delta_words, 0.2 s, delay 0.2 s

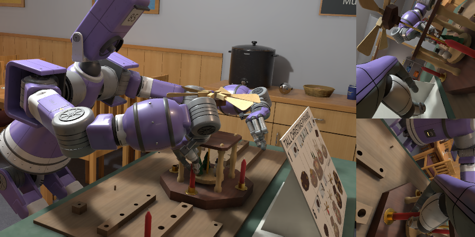R 62 373 926, 38 87 33, -68 1 73, 2, tips 15 35 125, 16 59 126, 7 44 67, -10 41 59. L 282 350 1098, 22 75 -62, 55 44 71, 13, tips 15 -27 124, 15 -66 126, 6 -44 74, -10 -40 66. Base. Camera 485, 2 25 97, 100 -6 0

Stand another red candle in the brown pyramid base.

R down 5 close 2t499501500i500498499m500500500r500500500 L close 1t500500500i500500500m500500500r500500500 B500500500
